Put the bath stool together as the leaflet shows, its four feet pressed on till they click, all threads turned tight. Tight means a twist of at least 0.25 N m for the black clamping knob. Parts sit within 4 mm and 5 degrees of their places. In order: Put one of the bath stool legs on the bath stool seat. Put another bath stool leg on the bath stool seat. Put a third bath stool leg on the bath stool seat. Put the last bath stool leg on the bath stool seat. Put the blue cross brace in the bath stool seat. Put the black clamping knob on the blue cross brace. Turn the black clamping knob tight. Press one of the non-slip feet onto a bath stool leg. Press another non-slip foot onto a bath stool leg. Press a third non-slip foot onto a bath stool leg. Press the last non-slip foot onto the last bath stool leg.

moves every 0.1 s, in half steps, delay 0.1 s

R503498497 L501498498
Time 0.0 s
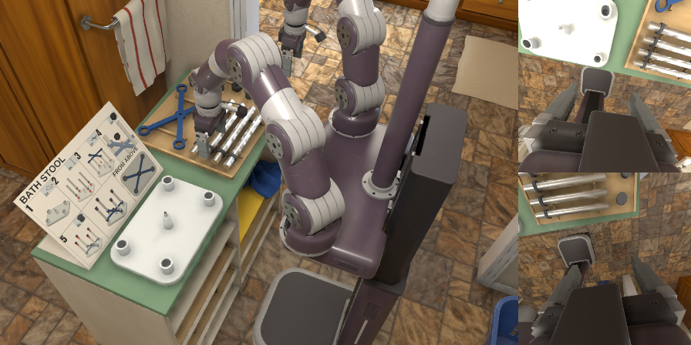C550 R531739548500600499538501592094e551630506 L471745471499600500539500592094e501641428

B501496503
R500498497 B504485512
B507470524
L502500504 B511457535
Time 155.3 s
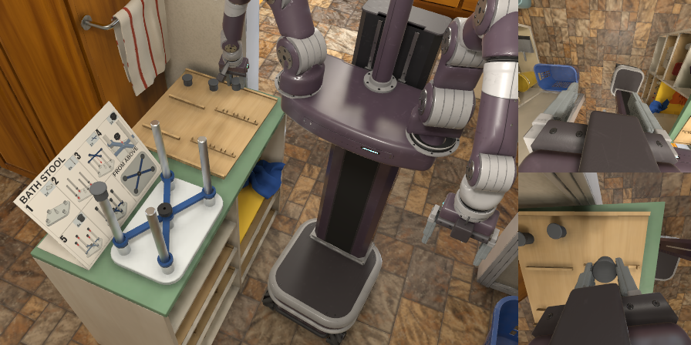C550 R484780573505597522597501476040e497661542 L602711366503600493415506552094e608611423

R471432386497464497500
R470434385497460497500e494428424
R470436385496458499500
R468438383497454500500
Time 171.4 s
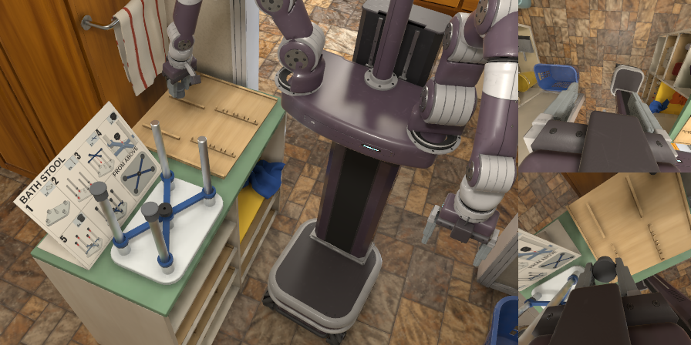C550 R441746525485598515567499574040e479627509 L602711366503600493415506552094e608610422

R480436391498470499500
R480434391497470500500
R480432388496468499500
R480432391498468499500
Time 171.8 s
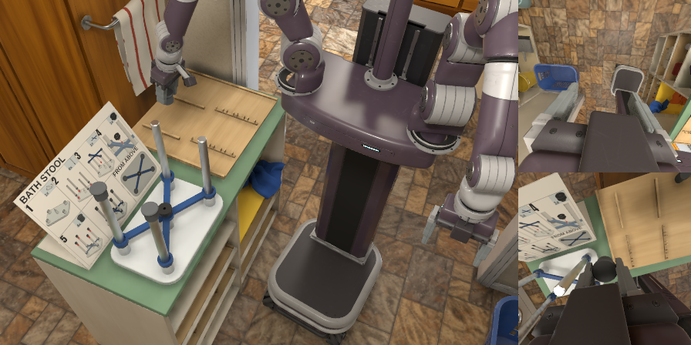C550 R436733503482598511549499587040e485618496 L602711366503600493415506552094e608610422

R479436395498472499500
R484456420498478499500
R490478450497486500500
R495494478497494500500
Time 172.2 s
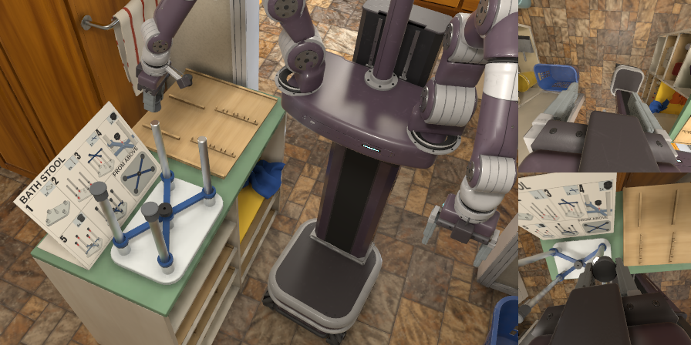C550 R432721483481598508531499595040e490613487 L602711365503600493415506552094e608610422

hold
R502498501
hold
hold
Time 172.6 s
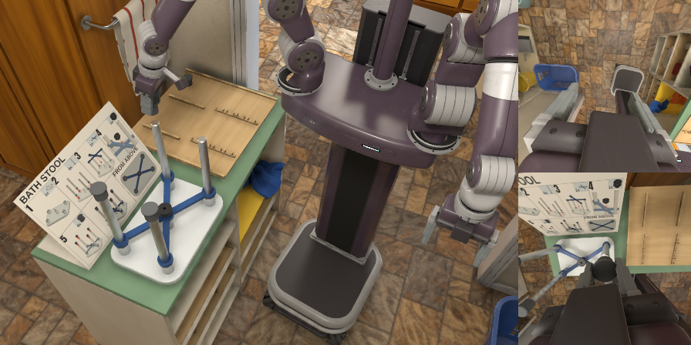C550 R431720480481598506529500596040e490614486 L602711366503600493415506552094e608610422

hold
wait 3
R503498503
hold
R503498503
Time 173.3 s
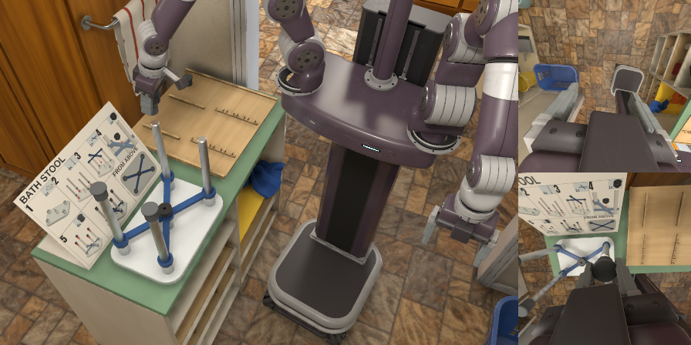C550 R431720480481598506529500596040e490613486 L602711366503600493415506552094e608610422

hold
hold
R503512500
R503526500
R501540498
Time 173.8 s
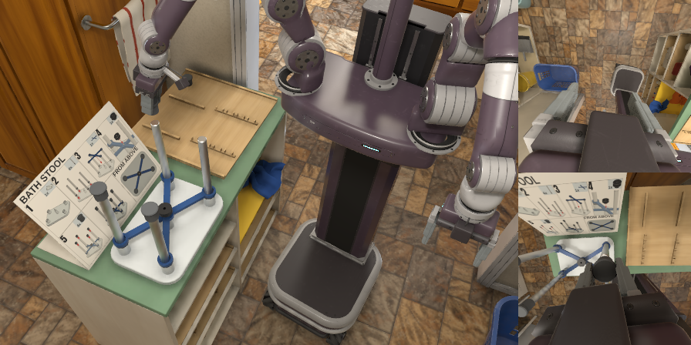C550 R432721480481598506529500596040e490614486 L602711366503600493415506552094e608610422

R501546498
R501538498
R503526500
R502524501
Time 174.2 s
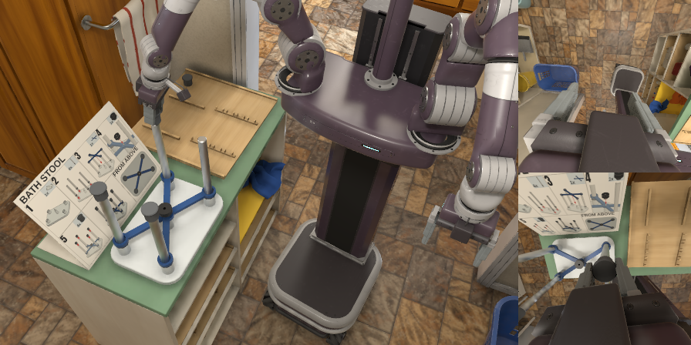C550 R432730480481598506529500596040e484618485 L602711366503600493415506552094e608610422

R503530503
R503530503
R503526500
R503524500
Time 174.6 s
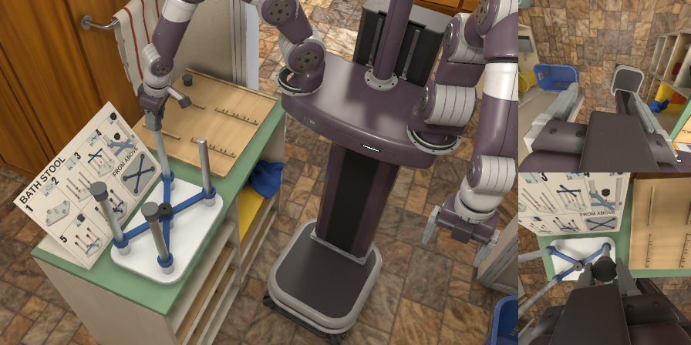C550 R432736480481598506529500596040e481621484 L602711366503600493415506552094e608610422

R503524500
R503526503
hold
hold
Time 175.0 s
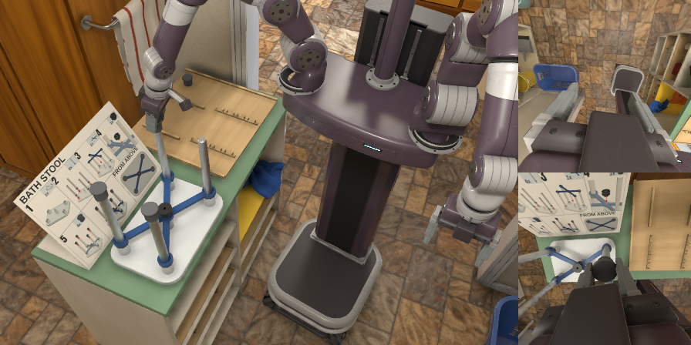C550 R432737480479598506529500596040e480623484 L603711366502600493415506552094e608610422

hold
R503512503
R503500503
R503496503
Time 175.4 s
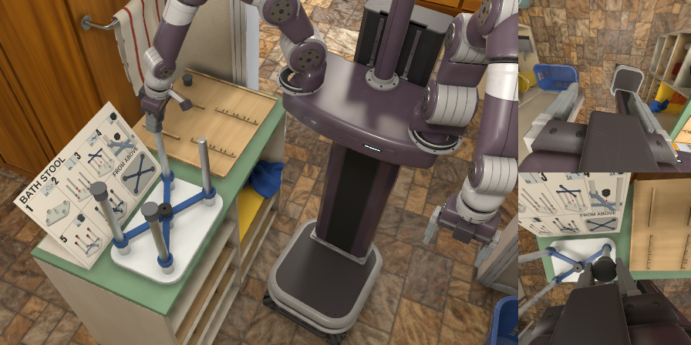C550 R432737480479598506529500596040e480622484 L603712366502600493415506552094e608610422

R503492503
hold
hold
R504494501500500500516
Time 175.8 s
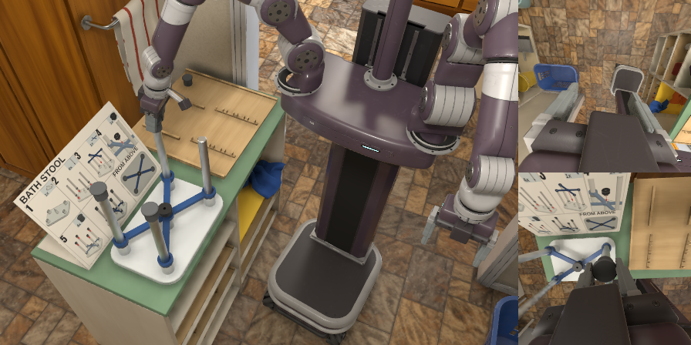C550 R431737480481598506529500596040e480622484 L602711365503600493415506552094e608610422

hold
R504496501
hold
hold
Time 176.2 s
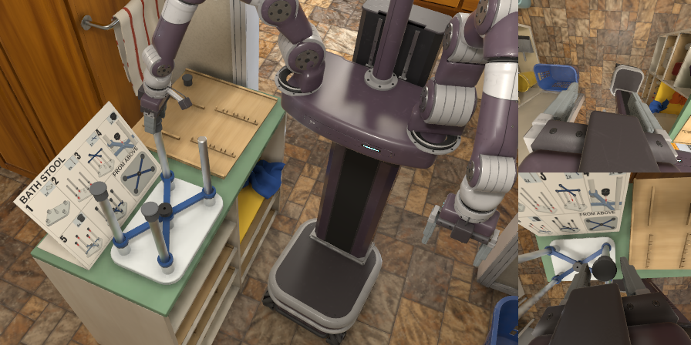C550 R432736480481598506529500596056e481622484 L602711366503600493415506552094e608610422

hold
hold
hold
R503484503
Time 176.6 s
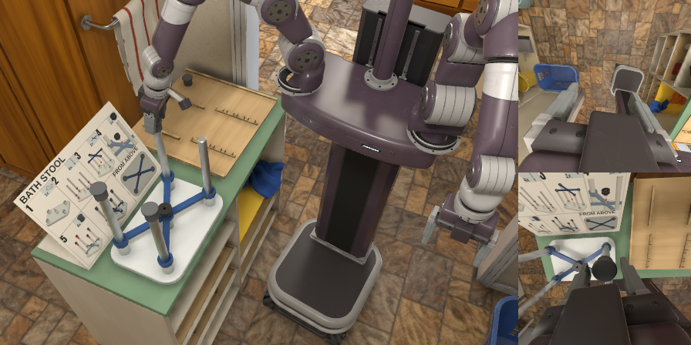C550 R432737480481598506529500596056e480622484 L602711366503600493415506552094e608610422

R503470505
R502458523500504503500
R499456547499510507500
R498474582499516510500
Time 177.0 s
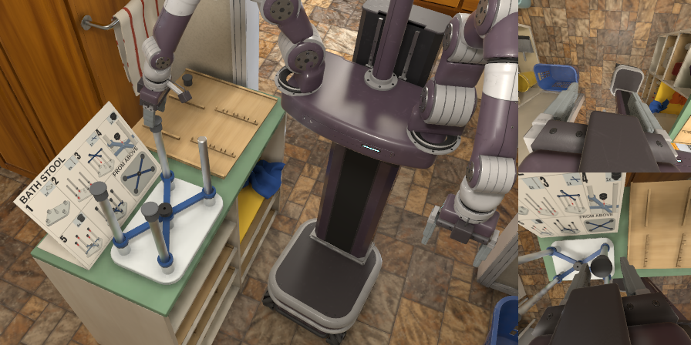C550 R432730483479598506531500595056e484619486 L602711365503600493415506552094e608610422

R497500611501520511500
R497524624503522508500
R500538626505522507513
R503546623506520505500
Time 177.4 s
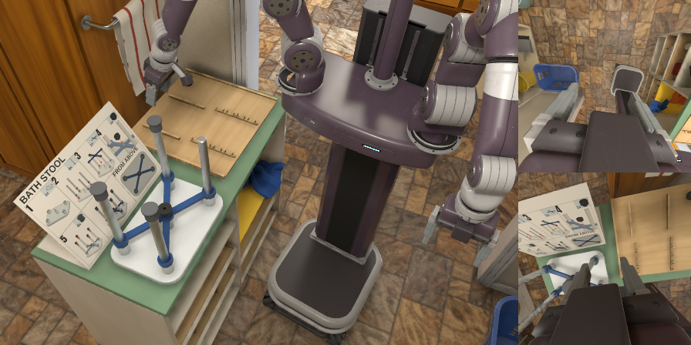C550 R431732505474596510544502590056e485618495 L603711366502600493415506552094e608610422

R504550619506518505508
R506552616506518505500
R506552616508518506500
R506554619508518506500
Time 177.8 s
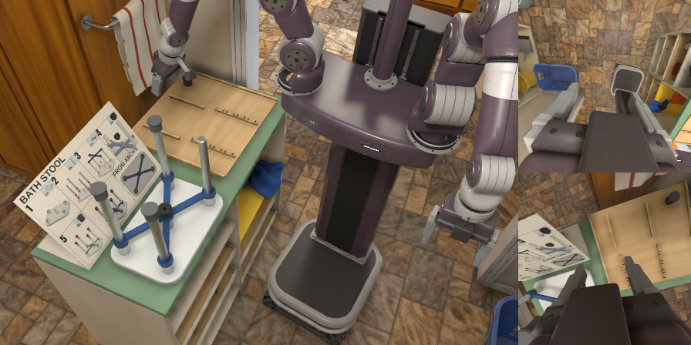C550 R432743529473595516555502584072e481626508 L602711366503600493415506552094e608610422

R508554617509518505500
R506554616507516504500
R505556615509516505500
R505560615508516506500
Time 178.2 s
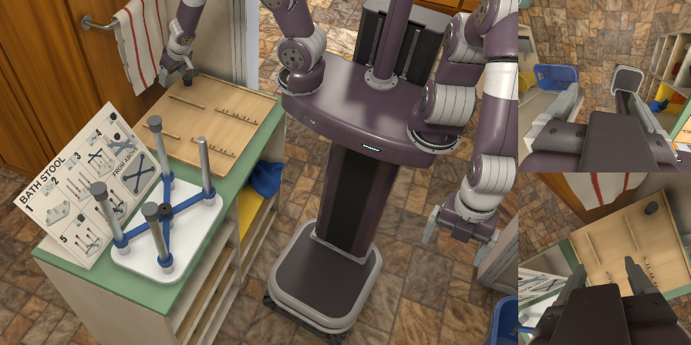C550 R433755553472593523564500577072e481640520 L602711366502600493415506552094e608610422

R506558613508516506500
R506560613508516506500
R505560612508516506500
R505562612509516505500
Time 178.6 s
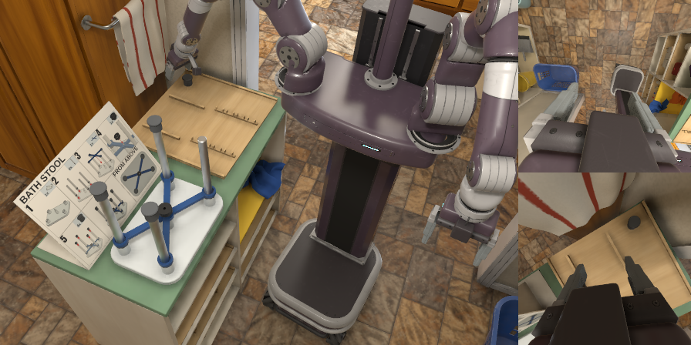C550 R434768576472591530573500569072e481656533 L602711366502600493415506552094e608610422

R505564612509514505500
R505564612508514506500
R504564609508514506500
R505566599506512505500
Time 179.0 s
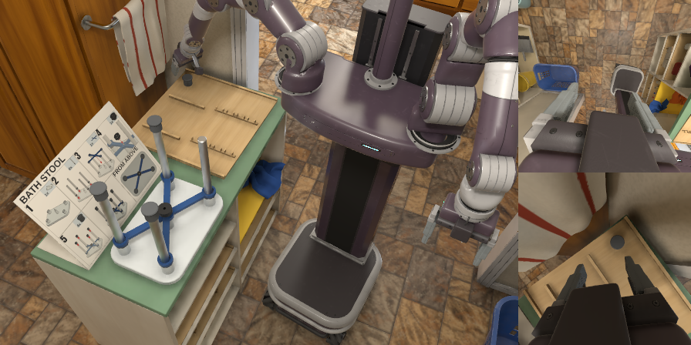C550 R435782598472589537579500561072e480673545 L602711366502600493415506552094e608610422

R504564582506510505500
R501552551
R500536521
R498518506
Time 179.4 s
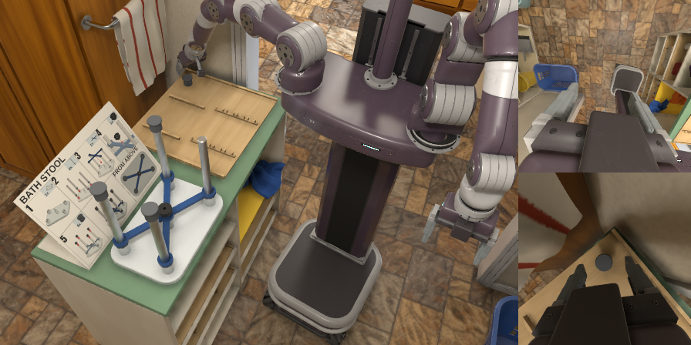C550 R436794612472587540583500556072e480689555 L602711366502600493415506552094e608610422

R497506500
hold
hold
hold
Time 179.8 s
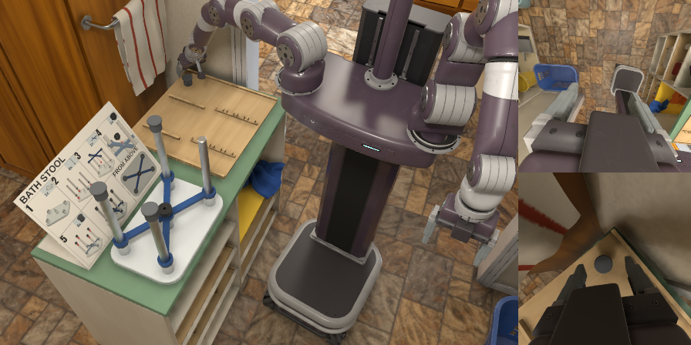C550 R436796613472587541583500556072e480692555 L602711366503600493415506552094e608610422

hold
hold
R501496496
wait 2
R500498497
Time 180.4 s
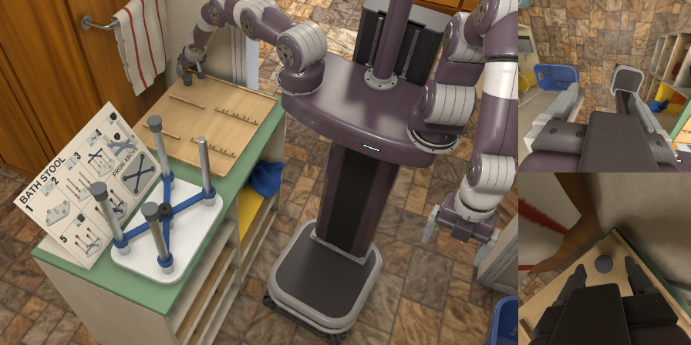C550 R436796612472587541583500556072e480692555 L602711366503600493415506552094e608610422

hold
hold
R497504503502502501491
R493512505502502501484
R490526505
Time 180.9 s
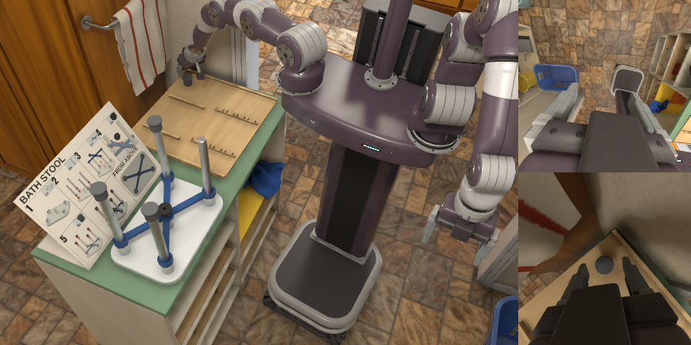C550 R435797613472587542583500556056e480693554 L602711366503600493415506552094e608610422

R489534507
R493540505
R497538503
R500530500
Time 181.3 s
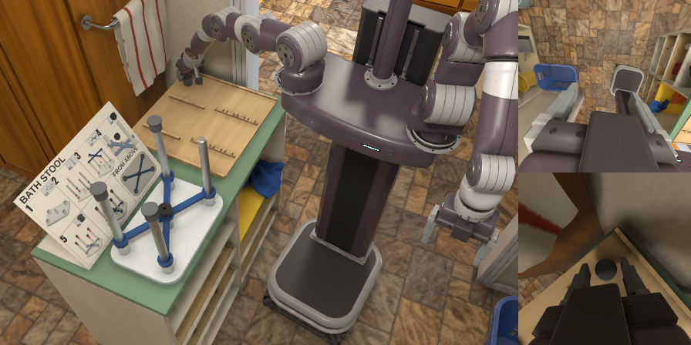C550 R433805614472587541583500556056e481704553 L602711366503600493415506552094e608610422

R501522498
R501510498
hold
hold
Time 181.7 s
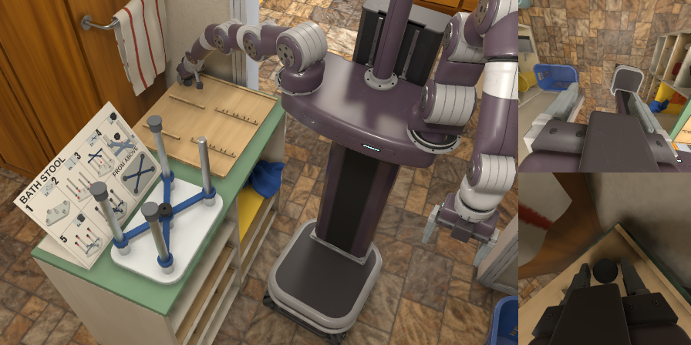C550 R433809614472587542583500556056e483712550 L602711366503600493415506552094e608610422

R501498498500500500460
R501498498500500500460
R501498498500500500460
hold
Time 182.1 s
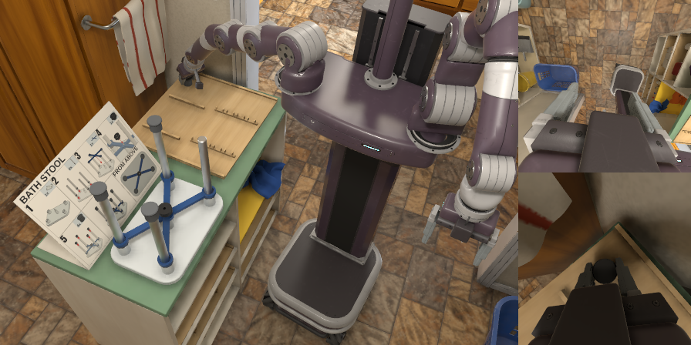C550 R433809614472587542583500556040e483713550 L602711366503600493415506552094e608610422

hold
hold
R501484498
R501466498
R504444493
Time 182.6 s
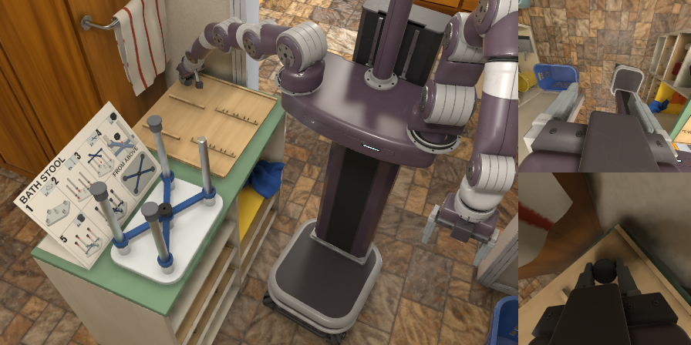C550 R433807614472586542583500556040e483711551 L602711366503600493415506552094e608610422

R506432484
R506442471e479412509
R508464462498502499500
R509478458
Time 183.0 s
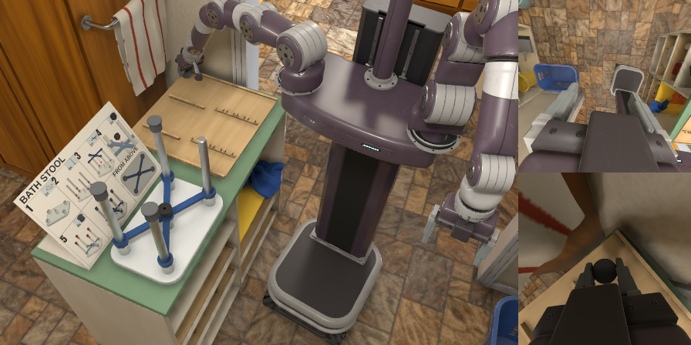C550 R434796611472586542583500556040e479694554 L603711366503600493415506552094e608610422

R508478460e501468480 Le500502500
R510478461
R511478462497500500500
R516472448
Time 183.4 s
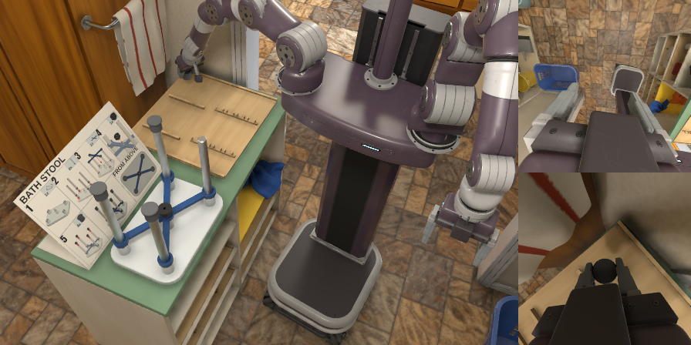C550 R435792604472587542583500555040e479687550 L602711366503600493415506552094e608610422

R519456419498500499500
R524444395497502497500
R528440384e520426425 Le500502500
R528442382e521426426 Le500504500
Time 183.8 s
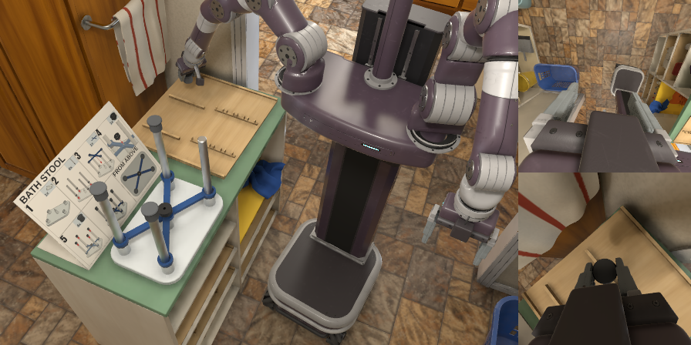C550 R439783587473587541584501554040e483677538 L602711366503600493415506552094e608610422

R528442382497500497500e522426424 Le500504503
R528442382497502497500
R528442384496502499500
R528442384e519426435 Le500502500
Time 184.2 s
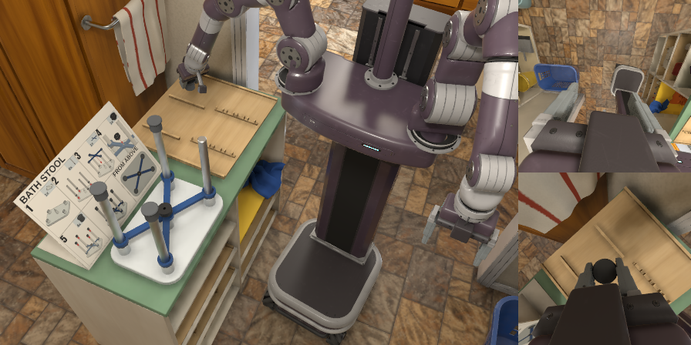C550 R444770563474588540584500554040e489662522 L602711366503600493415506552094e608611423

R528440384497500497500
R526440383497500497500
R528444384
R528444384496500499500
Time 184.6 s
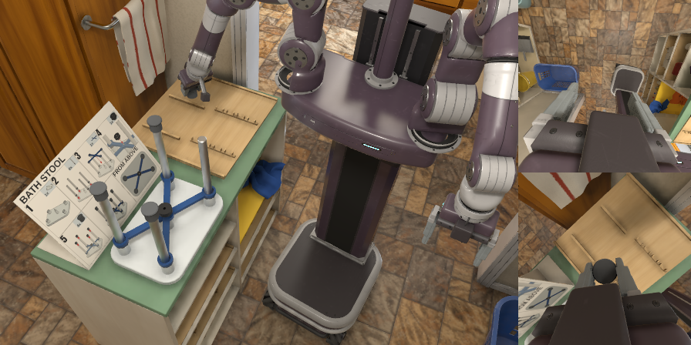C550 R449758539474588539584501554040e494647508 L602711366503600493415506552094e608611423

R526442383
R526442383
R526442383497500497500
R526444383497498497500
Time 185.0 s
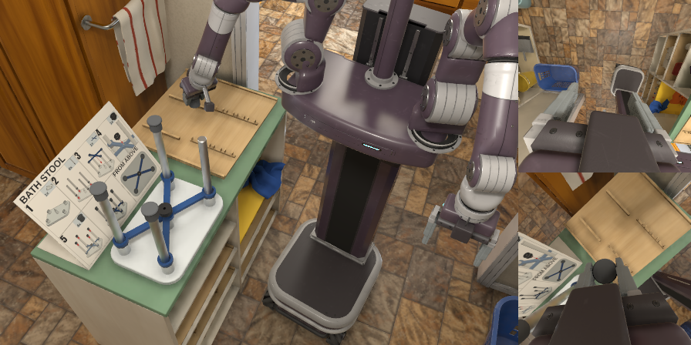C550 R455746515474588539584502554040e501634495 L603711366503600493415506552094e608611423

R526444383
R528446384498498499500
R528444384
R528444384501498498500
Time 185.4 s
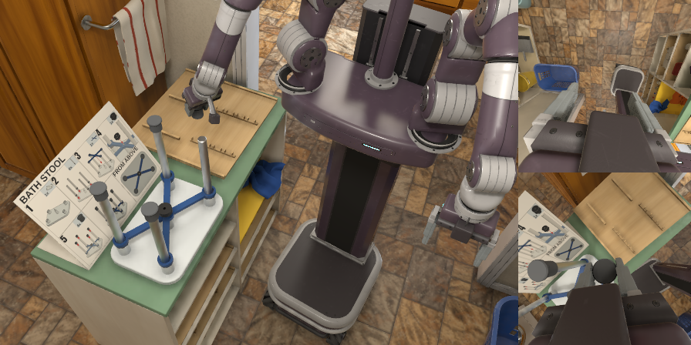C550 R460734491473588538584502555040e507624485 L602711366503600493415506552094e608611423

R526444386504500498500
R523454399506500500500
R517472428
R509490458
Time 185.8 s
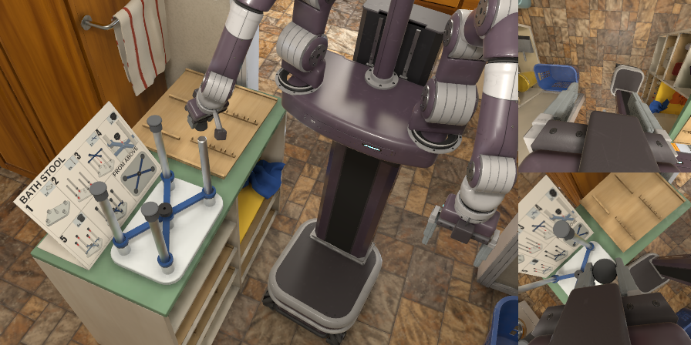C550 R465723469472587542583500555040e512619476 L603711365503600493415506552094e608611423

R504498483500500500500
hold
hold
hold
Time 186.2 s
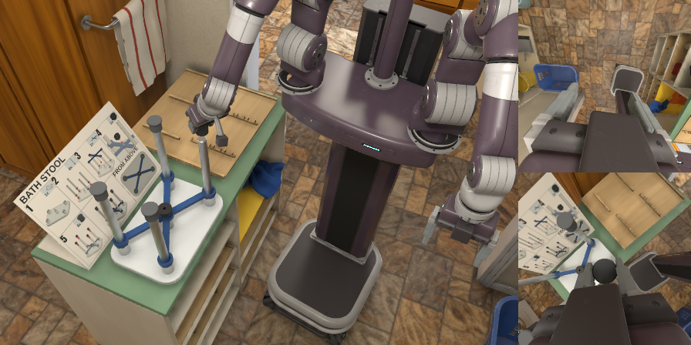C550 R466723466472586542583500555040e512619474 L602711366503600493415506552094e608611423

hold
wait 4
R500498506
hold
hold
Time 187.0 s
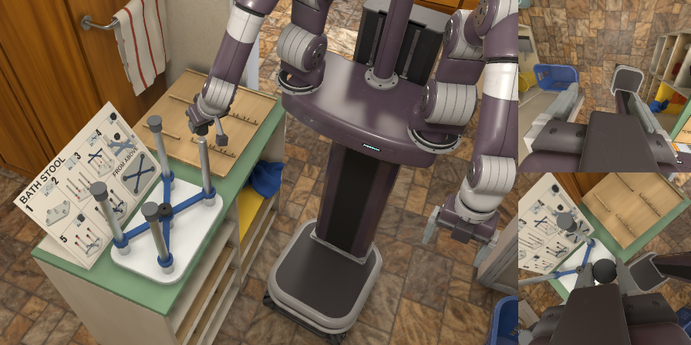C550 R466723466472586542583500555040e512619474 L602711366503600493415506552094e608611423

hold
R500510503
R499522504
R496532505e478510479 Le500502500
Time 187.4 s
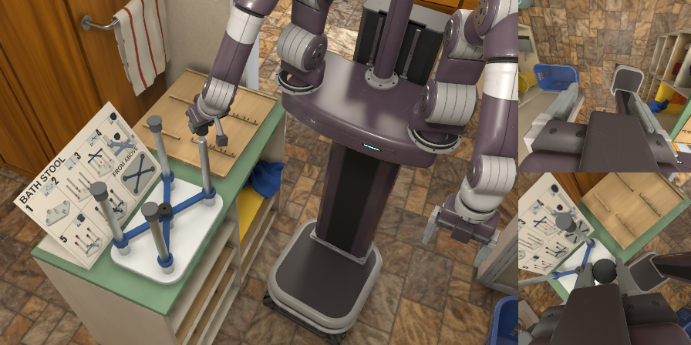C550 R466724466472586542583500555040e512620474 L603711366503600493415506552094e608611423

R497534503502498501500
R499528502
R500522503
R502524501
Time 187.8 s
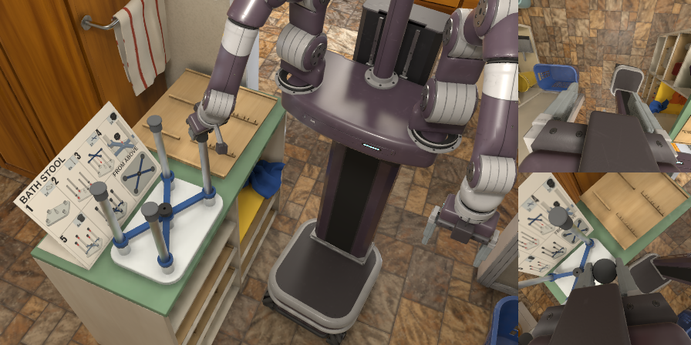C550 R465731467472586543583500556040e508623470 L602711365503600493415506552094e608611423

R502532504
R502530504
R502526504
R502522504
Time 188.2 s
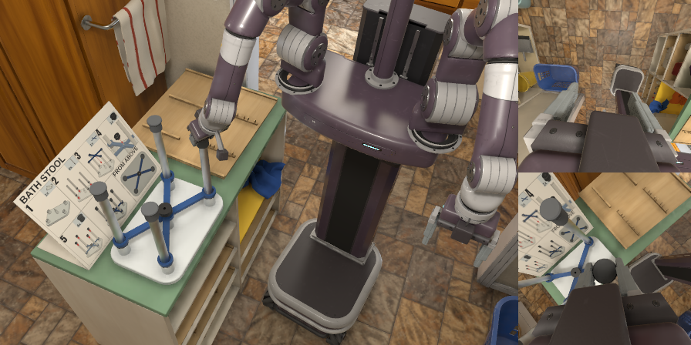C550 R465736467471586543583500556040e506626467 L603711365503600493415506552094e608611423

R502526504
R502528504
R500526506
hold
